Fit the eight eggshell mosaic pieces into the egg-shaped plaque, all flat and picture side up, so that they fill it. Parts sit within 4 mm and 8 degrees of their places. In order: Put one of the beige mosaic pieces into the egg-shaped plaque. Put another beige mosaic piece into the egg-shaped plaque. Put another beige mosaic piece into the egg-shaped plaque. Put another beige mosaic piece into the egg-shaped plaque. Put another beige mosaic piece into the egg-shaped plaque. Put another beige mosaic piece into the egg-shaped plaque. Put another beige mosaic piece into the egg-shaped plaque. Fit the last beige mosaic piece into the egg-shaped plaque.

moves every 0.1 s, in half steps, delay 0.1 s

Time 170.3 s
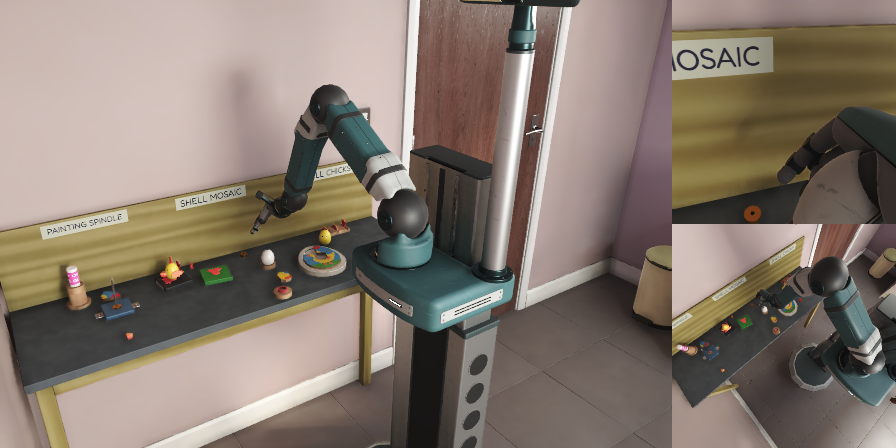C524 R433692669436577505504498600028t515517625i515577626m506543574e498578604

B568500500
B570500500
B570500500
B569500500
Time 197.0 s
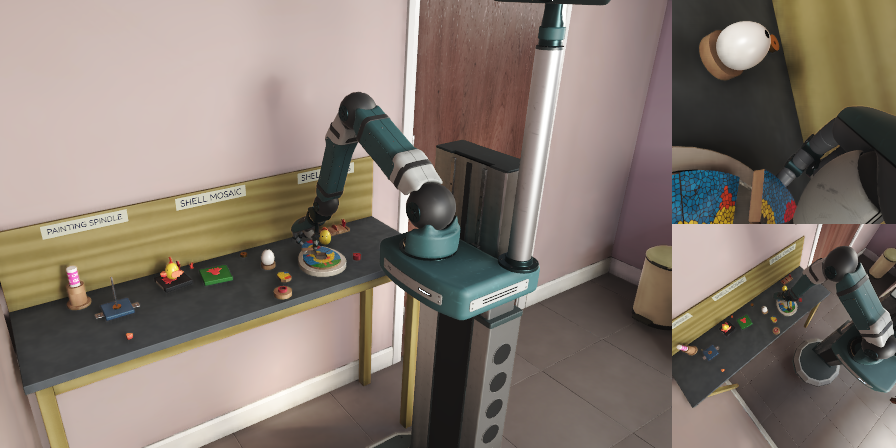C524 R477716684519592534412500548024t515520624i515573625m507544564e516587622

hold
hold
hold
R501502501
R500506503501498499500
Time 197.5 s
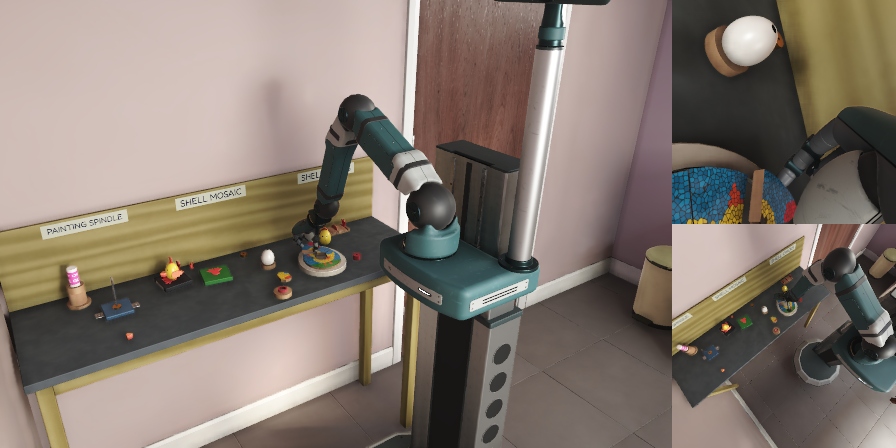C524 R477717683519592534413500548024t515520624i515573625m507544564e515588622

R500510503
R500510500
R500508500
R500506500
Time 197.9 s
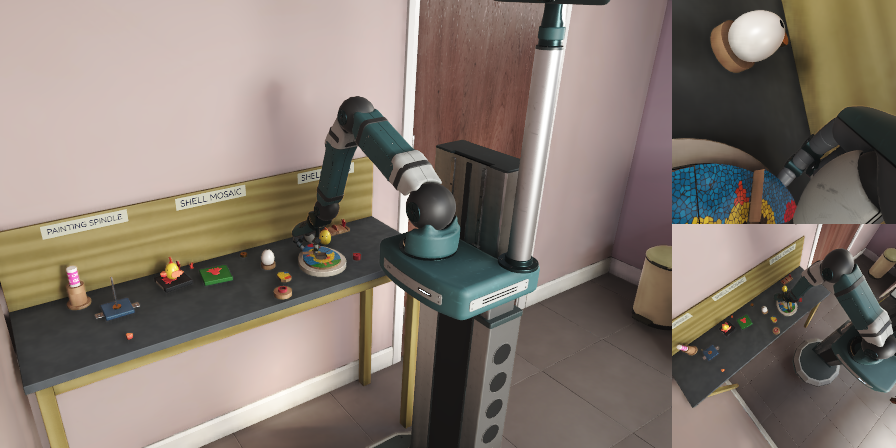C524 R477719684519592535412501548024t515520624i515573625m507544564e515590623

R503504497
R506502497
R506502497
R501502499
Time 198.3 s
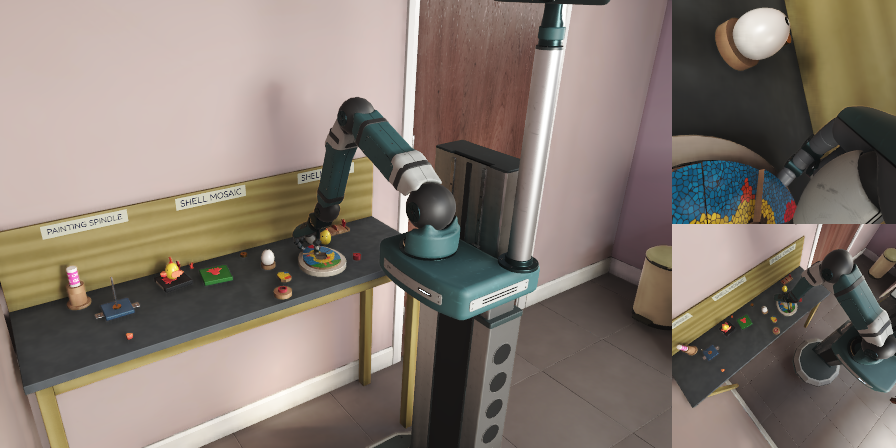C524 R478720684519592535412500548024t515520624i515573625m507544564e515590624

hold
R500500500
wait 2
R501500501
R503500503
R503500503501500501500
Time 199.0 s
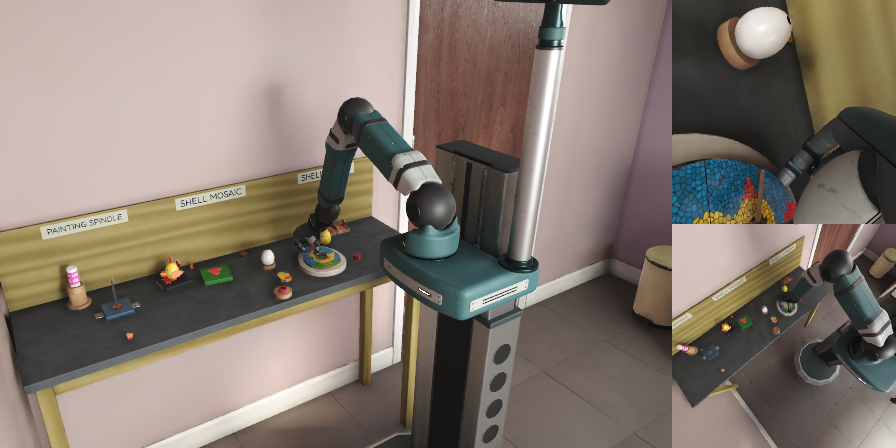C524 R478721683520592535412501548024t515520624i515573625m507544564e515591624

hold
R500500500500500500500
hold
Rt500504499i501495499
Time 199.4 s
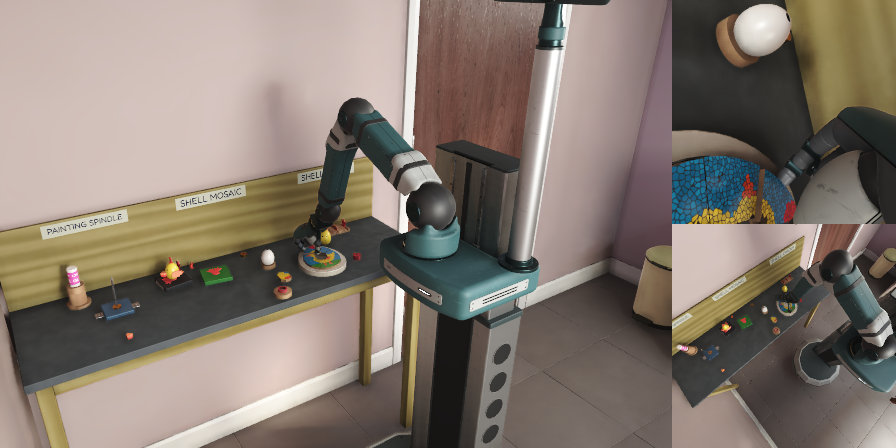C524 R478721684519592535412500548024t515520624i515573625m507544564e515591624

Rt500501500i500498500
Rt500499500i500501500
Rt500498500i500503500
hold
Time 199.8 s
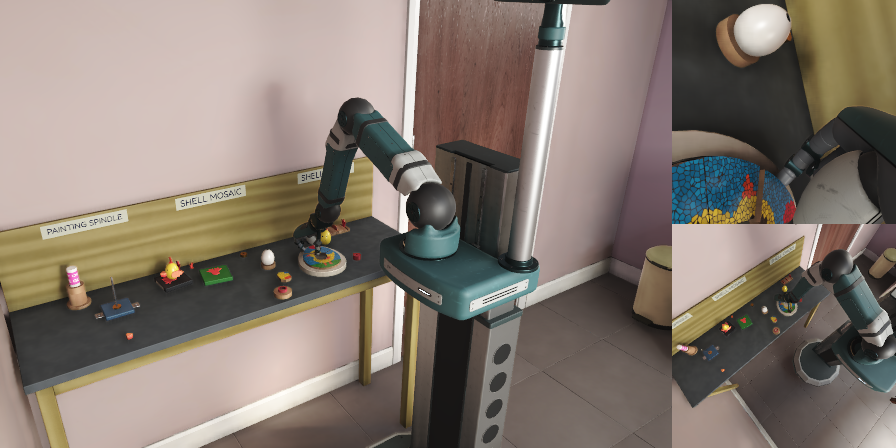C524 R478721684519592535412500548025t515519624i515574626m507544564e515591624

hold
Rm500499504
Rm500500506
Rm500500506
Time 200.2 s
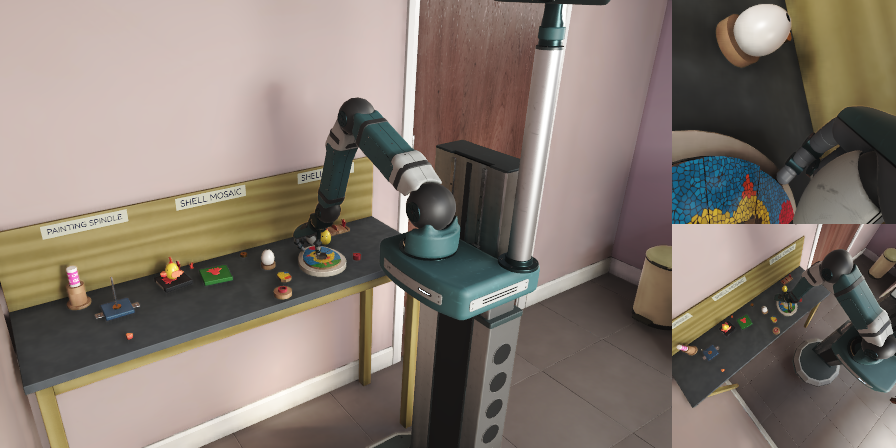C524 R478721684519592535412500548028t515518624i515576625m507544565e515591624

Rm500500505
Rm500500504
R500500500501502501500
R500502500505506509500
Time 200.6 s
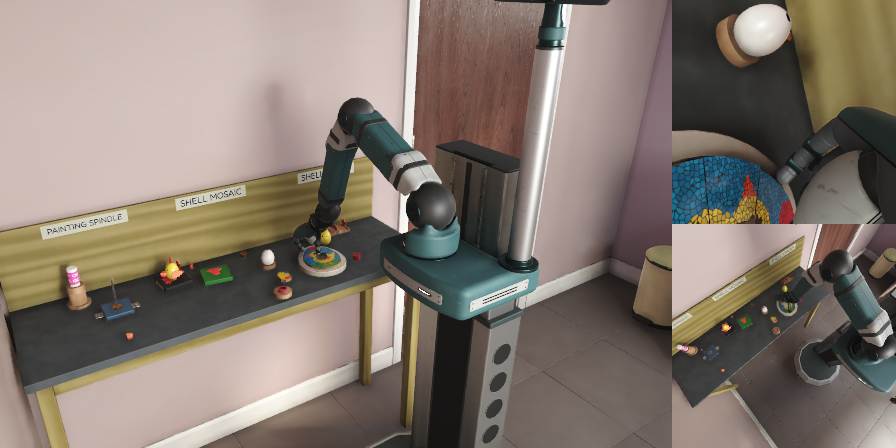C524 R478721684519592535412500548027t515518624i515576625m507544573e515591624

R501502501508508514500
R497502503507506510500
R494502503
R496502501500500500500
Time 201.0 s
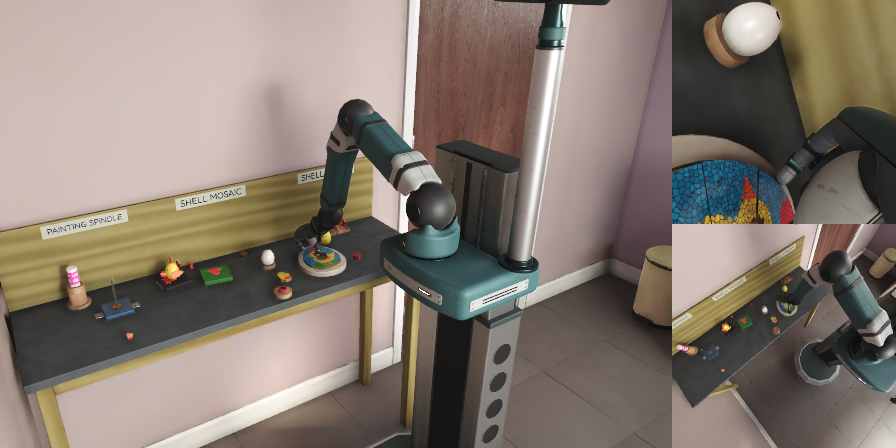C524 R478721684514591538415492551028t515517624i515576625m507544574e515592625

hold
hold
R500494500
R501488499t501502500
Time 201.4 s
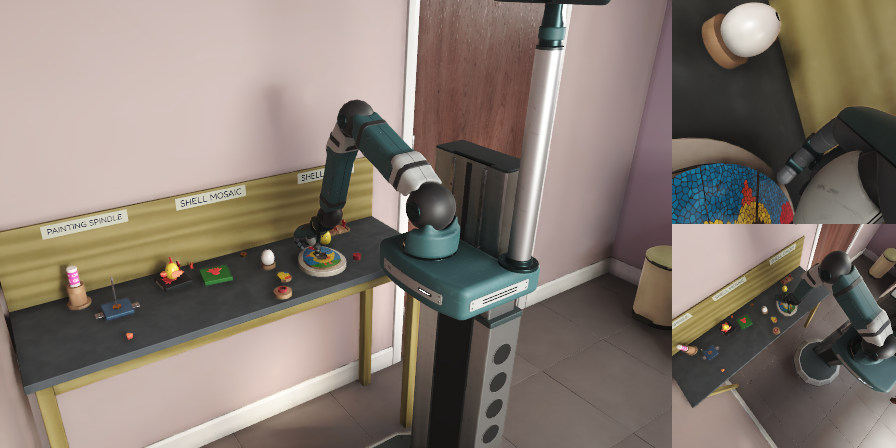C524 R477721685514591538415492551029t515516624i515576625m507544574e515592625

R501480499
R500476497499502501500t500501500
R499478493494504503500
R497482489491508505500
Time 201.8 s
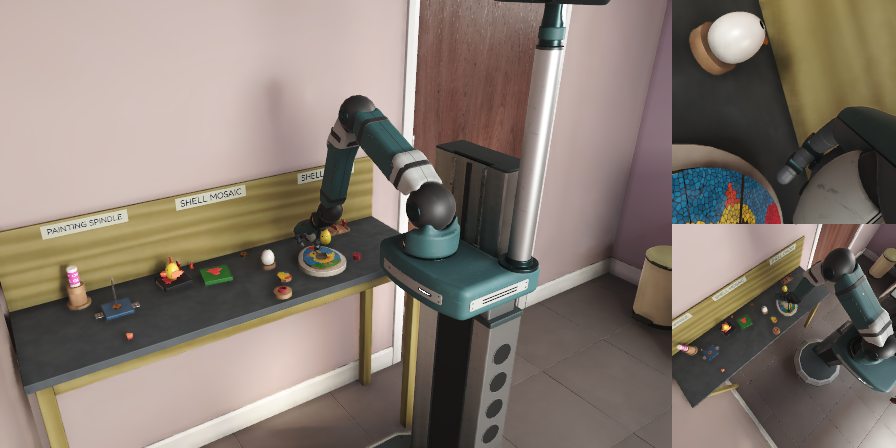C524 R477717684514592537415492552027t515518624i515576625m507544574e516589623

R496486487487512507500
R493490484484514510500
R492490480481518512500
R491490476478522515500
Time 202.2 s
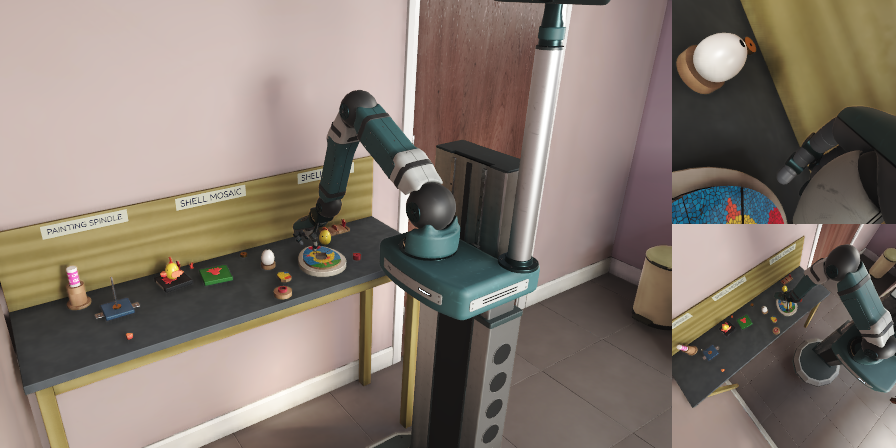C524 R476714680511596526421492561027t515518624i515576625m507544574e516585621

R491490473480526517500
R491492473481526518500
R492496474481526518500
R492496474483528519500
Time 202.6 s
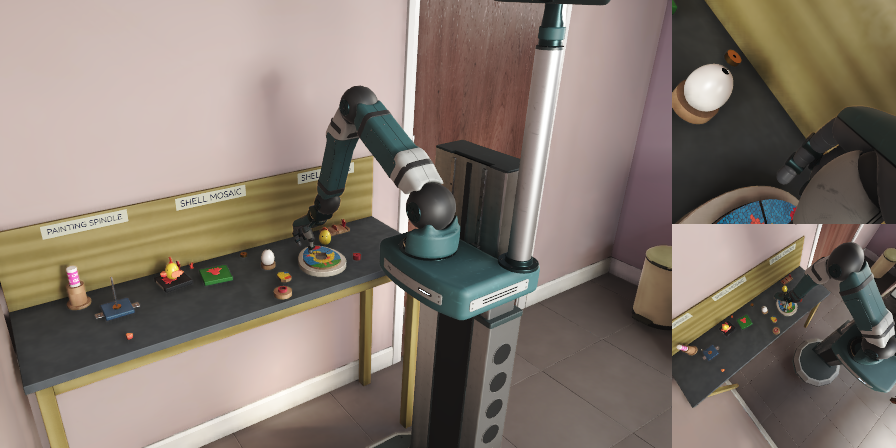C524 R474712674502599510435494576027t515518624i515576625m507544574e516582619

R492496474484528521500
R492498474485528519500
R494500473487526521500
R492500474488526522500
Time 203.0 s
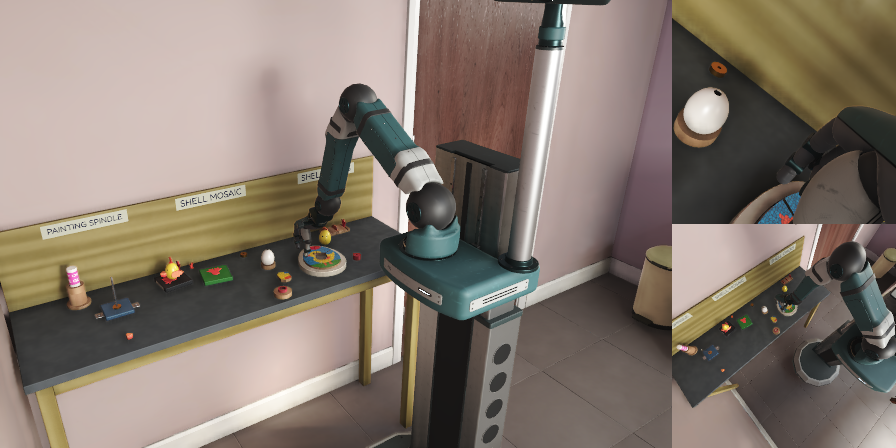C524 R472712668488599499453496588027t515518624i515576625m507544574e516580617

R494502473490526524500
R492504472490526524500
R494508470491526525500
R492510469492524527500
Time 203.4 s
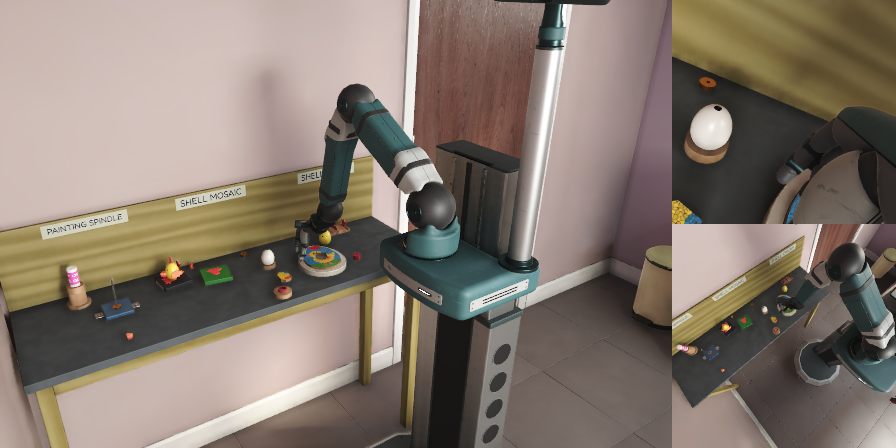C524 R470712662470595495472497596027t515518624i515576625m507544574e514580616

R491514467492524527500
R492518466492522530500
R492524466495520530500
R492526466497518531500
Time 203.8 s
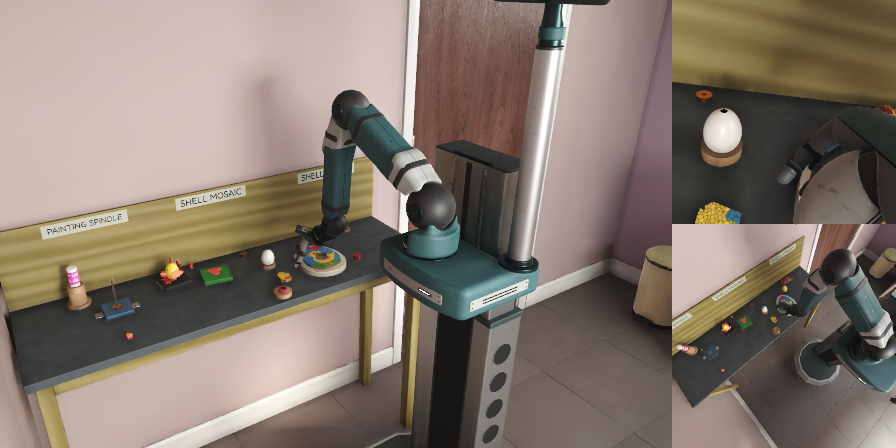C524 R468715655450586496490499599027t515518624i515576625m507544574e511584617

R492524469497514525500
R493518479498508518500
R497510489500504511500
hold
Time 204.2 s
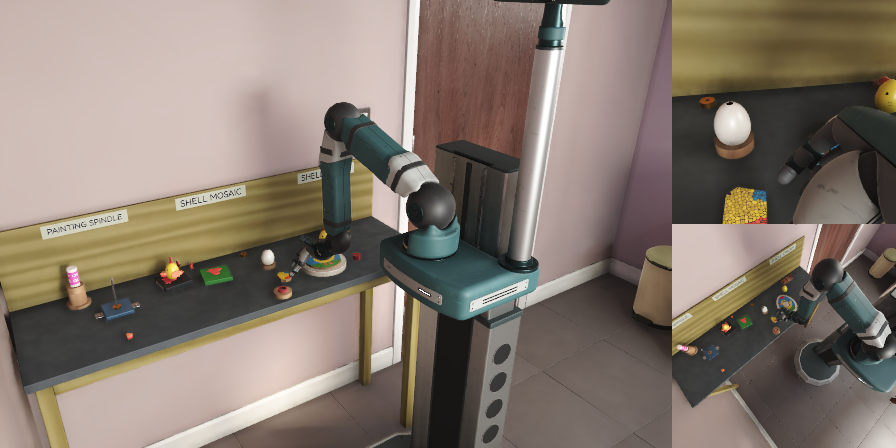C524 R466719650436577499499500600027t515518624i515576625m507544574e506592618

hold
hold
R483504500500498500500t500493500i500506500
R467506501500496503500
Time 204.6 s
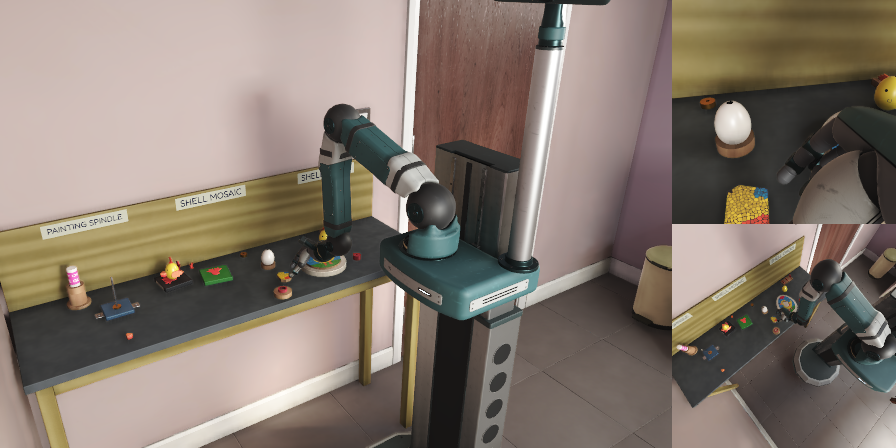C524 R466720649435576499499500600028t515517624i515576625m507544574e506593618

R470508501t500495500i500505500
R482508501500498503500
R492508500
R496510498
